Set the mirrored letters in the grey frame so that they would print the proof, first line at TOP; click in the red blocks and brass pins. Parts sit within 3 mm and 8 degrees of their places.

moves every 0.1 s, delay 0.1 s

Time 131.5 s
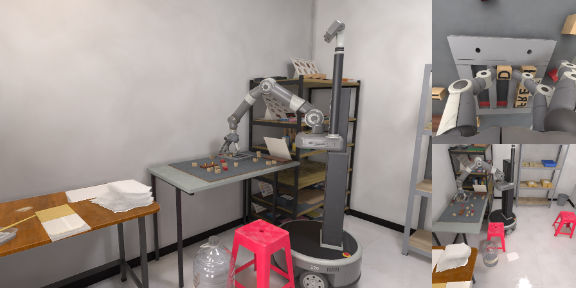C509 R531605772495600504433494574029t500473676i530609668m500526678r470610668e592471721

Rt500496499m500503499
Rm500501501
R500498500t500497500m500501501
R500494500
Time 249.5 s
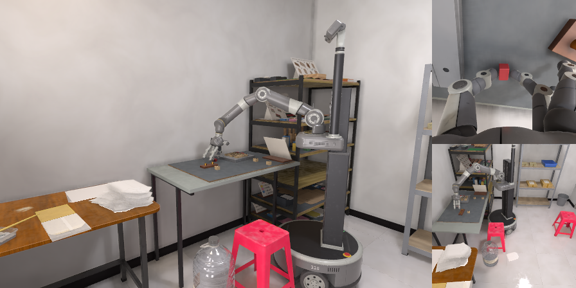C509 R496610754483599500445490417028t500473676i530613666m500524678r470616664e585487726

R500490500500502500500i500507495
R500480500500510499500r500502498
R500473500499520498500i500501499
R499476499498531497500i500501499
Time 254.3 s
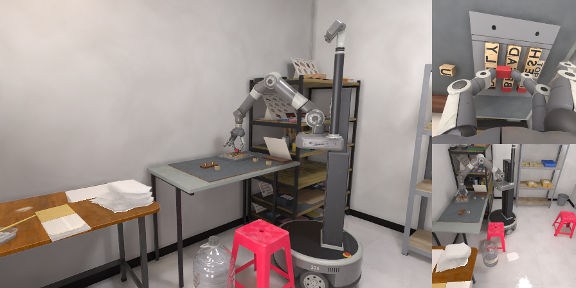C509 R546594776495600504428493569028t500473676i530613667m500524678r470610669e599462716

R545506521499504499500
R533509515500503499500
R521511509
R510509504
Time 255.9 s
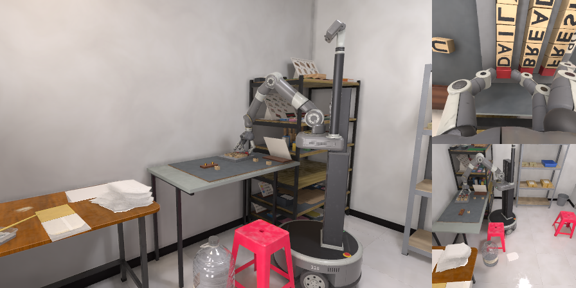C509 R564603784496600504432494573028t500473676i530613667m500524678r470610669e603461725

R500505500
R501505500
R501503500
hold
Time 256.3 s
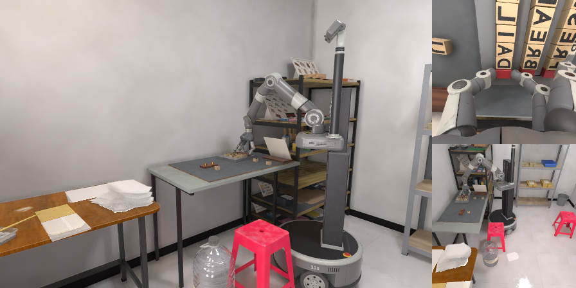C509 R564605784496600504432494573028t500473676i530613667m500524678r470610669e603462725

hold
Rt500502499i500502498m500496499r500505497
Rt500501500i500501499m500499500r500502499
Rt500499500i500501500m500501500r500499500
Rt500498500m500502500
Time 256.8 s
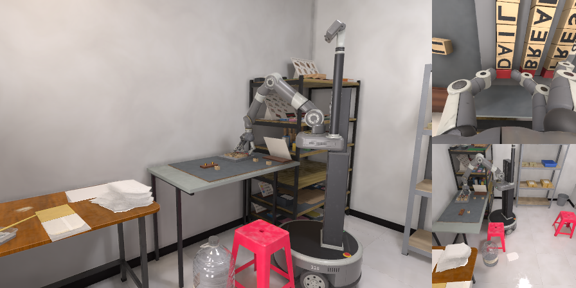C509 R564605784496600504432494573029t500472676i530611668m500524678r470613667e603463726

Rt500497500m500502500r500498502
Ri500501500m500502500r500501500
Rt500499500i500502499m500502500r500504498
Ri500507495r500509494
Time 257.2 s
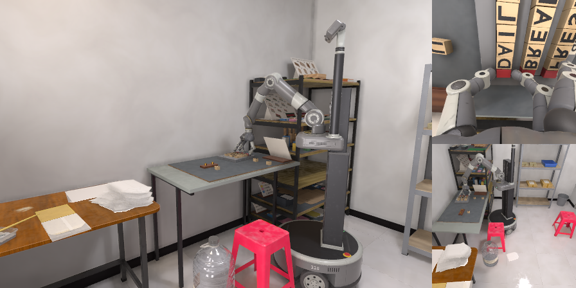C509 R564605784496600504432494573033t500470676i530613666m500527678r470610668e603462726

R500499500i500508494r500509493
R500496500
R500492500i500504496r500505496
R499490501498501498500i500504497r500503497
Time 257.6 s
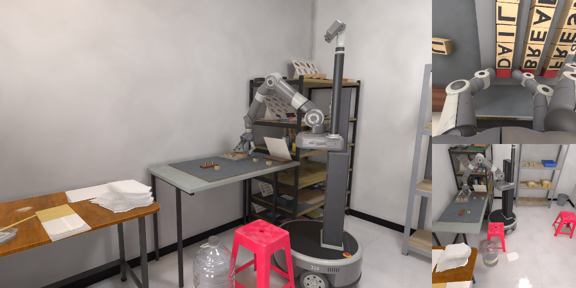C509 R564604784496600504432494573035t500470676i530620661m500528678r470620662e603462725

R498491502497501496500i500503497r500503497
R499495502498500497500i500503498r500503497
Rr500505496
R500499500i500501499
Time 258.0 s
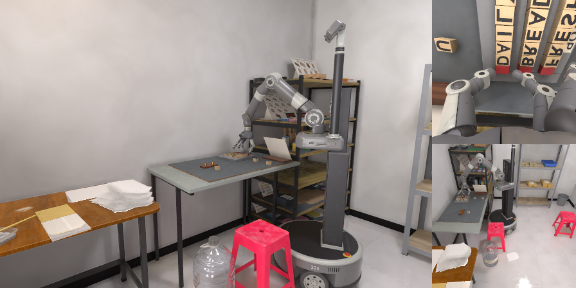C509 R564601785500600501432499574035t500470676i530623658m500528678r470620661e602462725

hold
hold
hold
R500499500t500505500m500494500
hold
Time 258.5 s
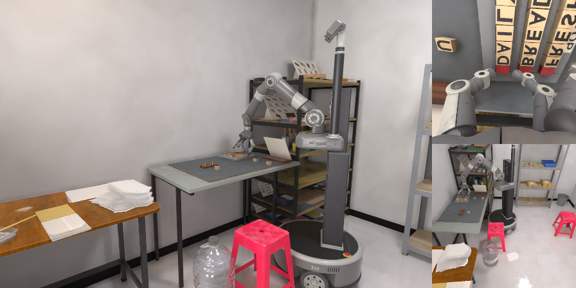C509 R564600785500600501432499573035t500470676i530624657m500528678r470625657e602462725

R500501500t500505500m500494500
R500503500t500505500m500494500
R500504500t500505500m500494500
R500504500t500505500m500494500
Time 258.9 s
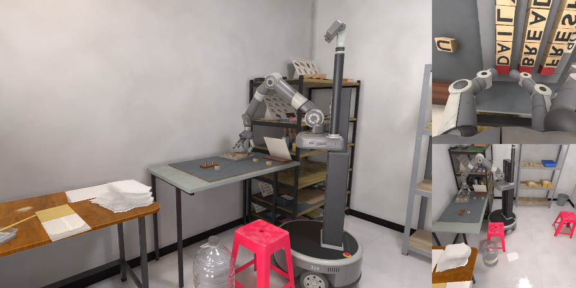C509 R564601785500600501432499573023t500475676i530624657m500521678r470625657e602462725

R500505500t500505500m500494500
R500506500t500505500m500495500
R501507500t500505500
R501509499t500505500m500499500
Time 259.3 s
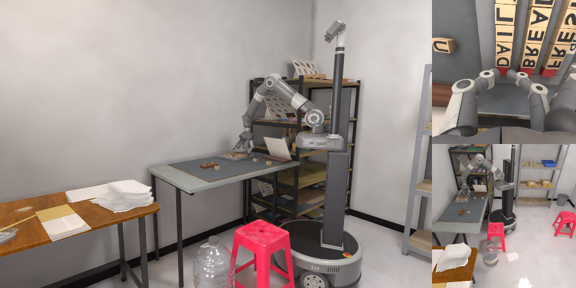C509 R564603785500600501432499573012t500480676i530624657m500515679r470625657e601463725

R501512498499500500500t500503499i500498502m500494498r500498502
R501514499i500494505r500495504
R501515499i500493506r500494505
R501514498t500503499i500492506r500494505
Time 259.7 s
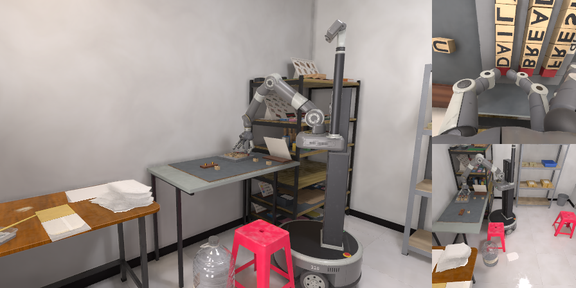C509 R564603785499600501432499573011t500480676i530622659m500515678r470623659e602464726

R501508499i500492506r500493506
R501503499i500493505r500493505
R501501499i500494504r500497502
hold
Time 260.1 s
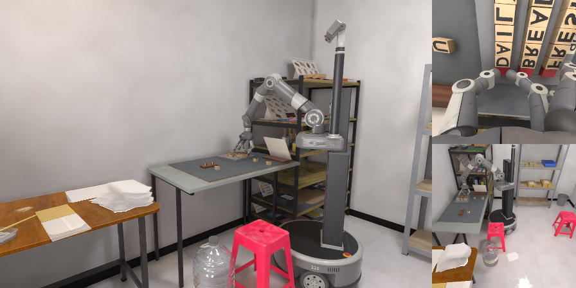C509 R564603785499600501432499573010t500481675i530613666m500514678r470615665e602464726

Rr500498501
Rr500496502
R501501499r500497502
R501496499t500498500i500503498m500500499r500503498
R499490497t500491501i500510493m500509500r500510493
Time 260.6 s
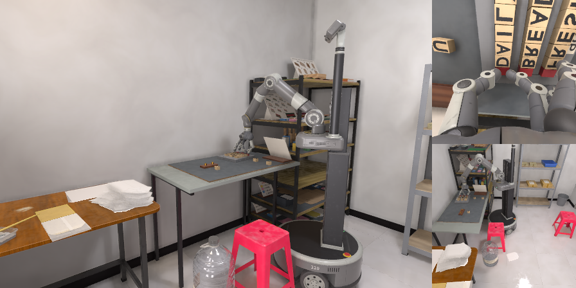C509 R564603785499600501432499573009t500482675i530610668m500514678r470610668e602463726

R489483489500499500500t500486501i500513490m500515500r500513490
R480481481500498500500t500487500i500512491m500515500
R476488478500497500500t500492500r500506495
R478496480m500504500
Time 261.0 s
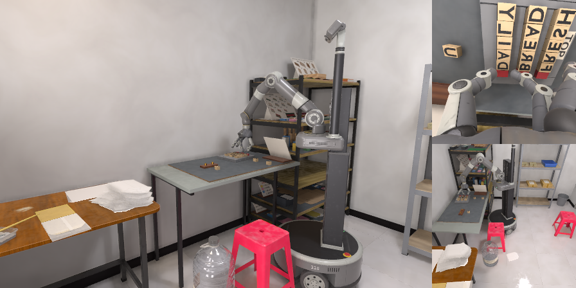C509 R559597780499600501431499572032t500471676i530622659m500526678r470622659e603460721

R487503488500499499500
R495505496
R499503500
hold
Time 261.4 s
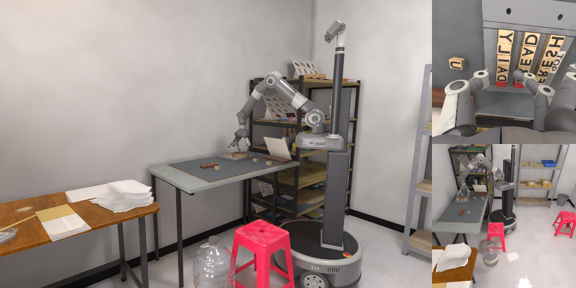C509 R553597775500600501429499571039t500468676i530625657m500530678r470625657e600461718

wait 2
Rt500499500m500501500
Rt500491503m500509502
Rt500471506m500528505
Rt500452503m500547502
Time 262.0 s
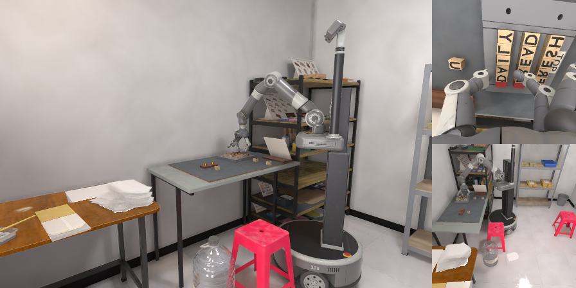C509 R553597775500600501429499571048t500463677i530625657m500535679r470625657e600461718

Rt500449497m500547498
Rt500466495m500534495
hold
Rt500490497
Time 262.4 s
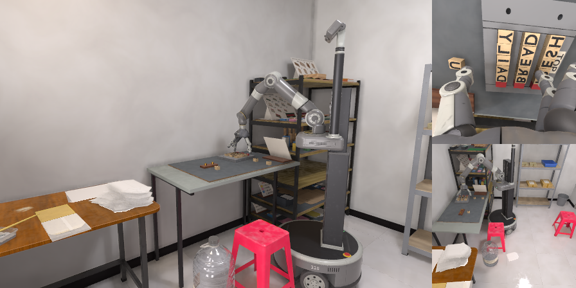C509 R553597775500600501429499571150t500414678i530625657m500587679r470625657e600461718

hold
Rt500501499m500497500
R500497500t500512500m500488500
R499493498
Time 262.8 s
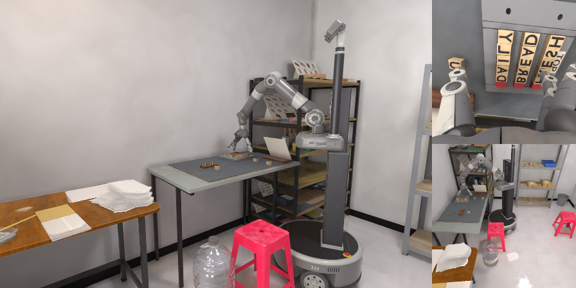C509 R553597775500600501429499571152t500410677i530625657m500588679r470625657e600461718

R491490491500499501500t500509498m500490499
R482489483500498501500t500507499m500490499
R473493474500497500500t500507499m500489499
R467499468500496499500t500507500m500488500
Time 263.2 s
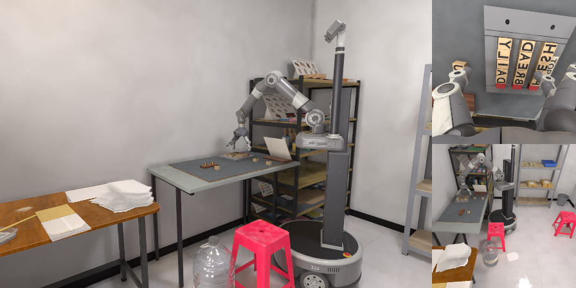C509 R549593771499600501428498570130t500421676i530625657m500574678r470625657e601460715

R464503466500496500500t500507500m500488500
R464503467500496500500t500507500m500487501
R465503468500496500500t500508499m500488500
R464503466500496501500t500508500m500488500
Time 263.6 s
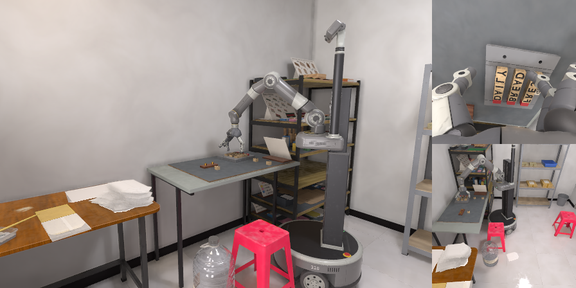C509 R533593756499600501424499565107t500429676i530625657m500559678r470625657e595463708

R464504466500496501500t500509500m500488496
R465503466500496501500t500509500m500488490
R465503467500496501500t500510500m500487484e486517481
R465504467500497501500t500510500m500489486e485519482
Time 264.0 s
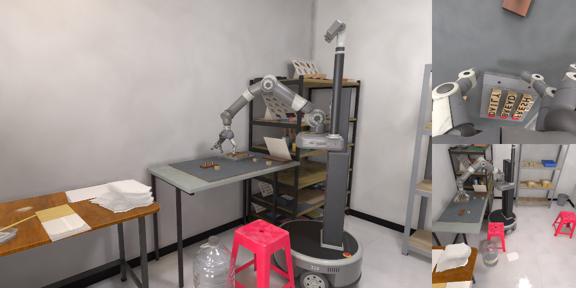C509 R517595741499600501420499561081t500438676i530625657m500543674r470625657e589469701

R464504467500497501500t500510500m500490492
R465505468500496501500t500511494m500490497
R468506470500496501500t500512489m500494499
R472507473500497501500t500512485m500494500
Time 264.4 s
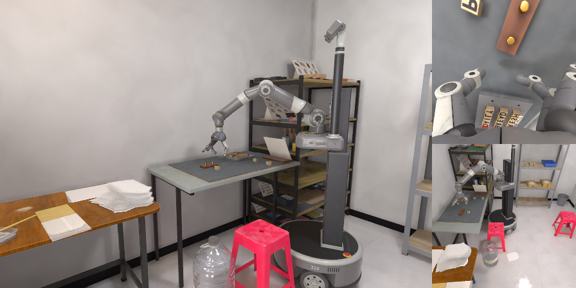C509 R501596727498600501417498556056t500450675i530625657m500529661r470625657e582479694

R480508481500498500500t500513487
R488510489t500510491
R494508495500499501500t500507496
R498504499t500505499
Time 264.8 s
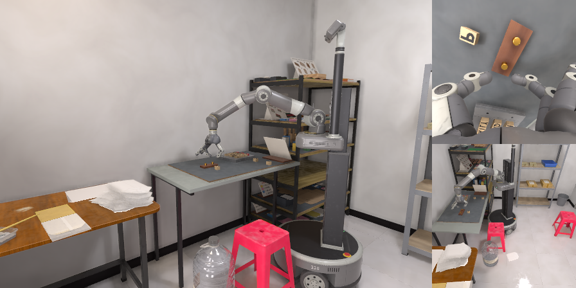C509 R492601718499600501415498553033t500468658i530625657m500524660r470625657e577488691

R500501500t500505501
Rm500499499
Rt500504499i500497502m500496498r500497502
Rt500500499i500499500m500499499r500499500
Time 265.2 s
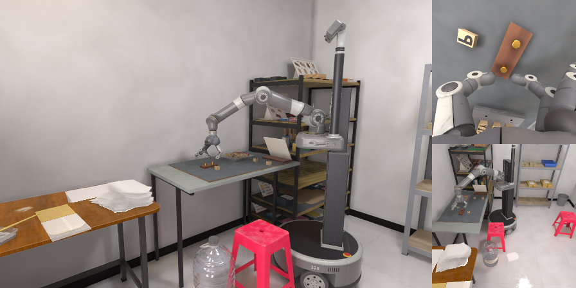C509 R491602718498600501415498553028t500472658i530625657m500523660r470625657e577488691

R500501500t500501499i500498501m500497499r500497503
R499506501t500501501i500503498m500502501r500502498
R499512501t500501501
R499516501
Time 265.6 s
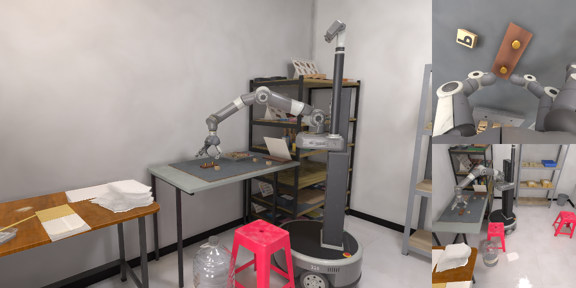C509 R491603718498600501415498553024t500474658i530624657m500522659r470623659e577490692

R500516500r500505496
R500513500r500505496
R500508500
hold
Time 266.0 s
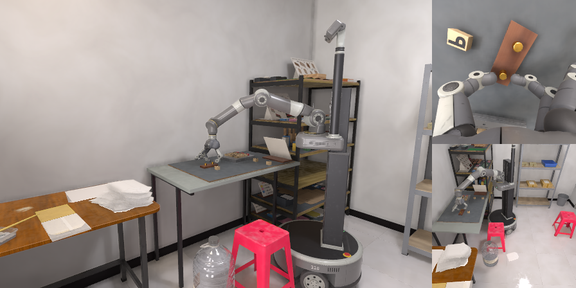C509 R491609718498600501415498553026t500474658i530625657m500523660r470622659e576493692

hold
hold
Rt500505500m500495500
hold
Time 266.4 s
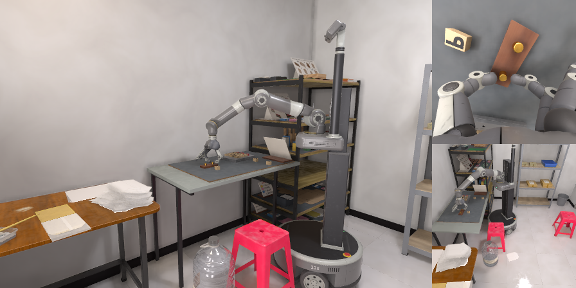C509 R491610718498600501415498553025t500474658i530625657m500523660r470625657e575493692

Rt500505500m500495500
Rt500504500m500495500
Rt500503500m500495500
Rt500503500m500495500
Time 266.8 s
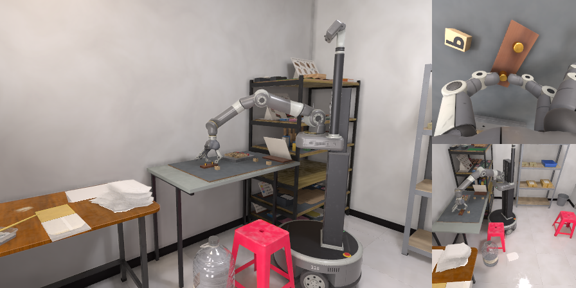C509 R491610718498600501415498553014t500480658i530625657m500517660r470625657e575493692

Rt500499500m500499500
Rt500504497i500498502m500491495r500498502
Rt500510493i500494505m500483489r500495505
Rt500515491i500492507m500477485r500492507
R500498500t500513493i500492506m500481488r500492507
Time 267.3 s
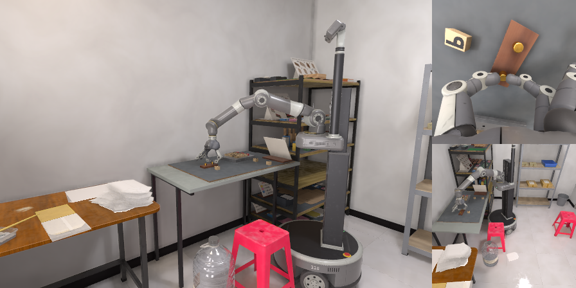C509 R491610718498600501415498553009t500481658i530623659m500513659r470623659e575493692

R500494500t500515492i500492506m500478487r500492506
R502484505i500492506m500477486r500493505
R505471513t500516491i500492505m500476485r500493505
R511466527i500492505m500475484r500492505
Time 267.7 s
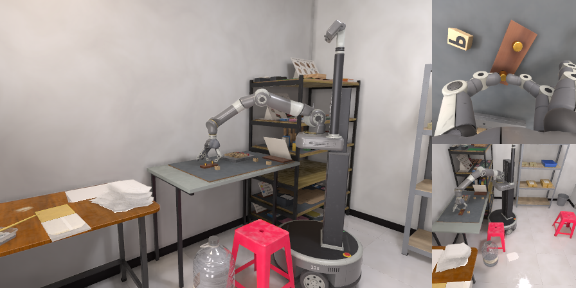C509 R491607718498600501415498553009t500482658i530613666m500514660r470613667e576491692

R517473543i500493504
R521484555i500492504
R523492559i500493504r500495502
R523497559i500493503r500495502
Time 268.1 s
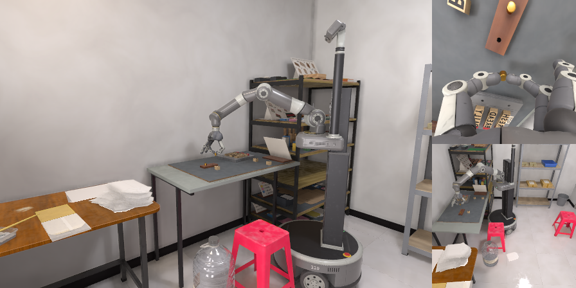C509 R498595736497600501415497553009t500482658i530604672m500514660r470605672e581482700

R523502559i500494503r500495503
R521506556r500494503
R519510551
R515513539r500497501
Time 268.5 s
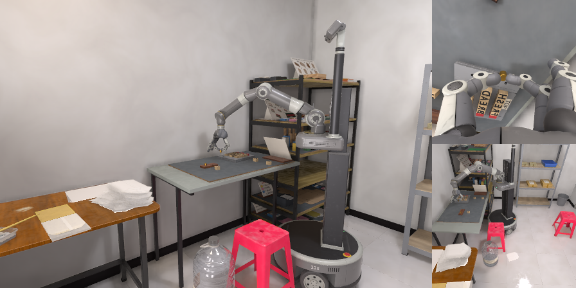C509 R509597765498600501415498553009t500482658i530596676m500514660r470598675e585482718

R510517525i500499500r500498501
R505515512e497510505
R502509504
R500503500
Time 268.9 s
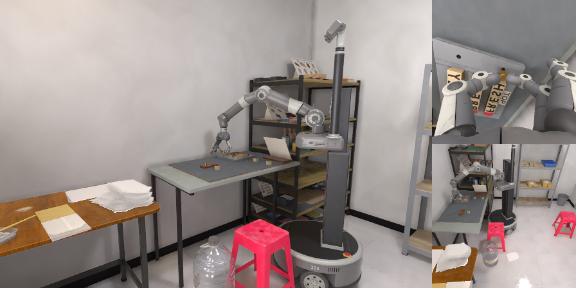C509 R513603774498600501415498553009t500482658i530594676m500514660r470595676e584486722

hold
hold
R500502500
R500504500500501500500
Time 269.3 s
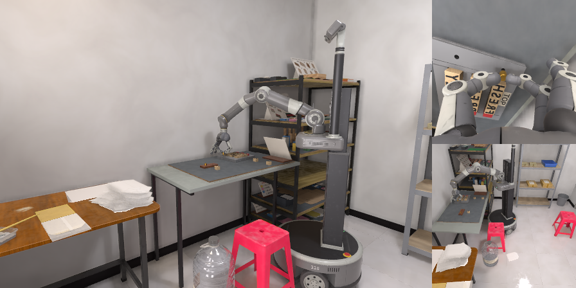C509 R513604774498600501415498553009t500482658i530594676m500514660r470595677e584486722

R500504500
R500504501
R500504500
R500504500
